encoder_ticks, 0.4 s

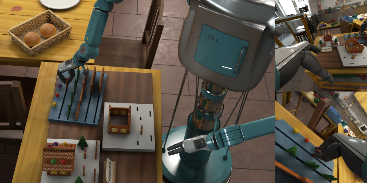R joints 41 71 -91 75 28 -42 118, 340 -619 80, 0 0 -100, 40 -92 0, 2, tips 15 38 124, 21 54 125, 4 55 125. L joints 61 31 -77 78 94 -41 3, 499 45 242, -30 -40 -87, -79 61 -1, 96, tips 15 12 123, 21 -106 124, 4 -106 125. Torso joints 442. Base. Camera 1497 279 1624, -61 -28 -74, -49 87 8
2517,2858,1016,2897,2361,1569,3394,2,15,38,124,21,54,125,4,55,125,2746,2403,1177,2931,3115,1578,2077,96,15,12,123,21,-106,124,4,-106,125,442,0,0,2048

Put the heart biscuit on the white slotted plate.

2561,2977,1057,3141,2381,1419,3374,0,16,48,121,20,47,122,4,51,123,2746,2402,1177,2931,3115,1578,2076,96,15,12,123,21,-106,124,4,-106,125,442,0,0,2048
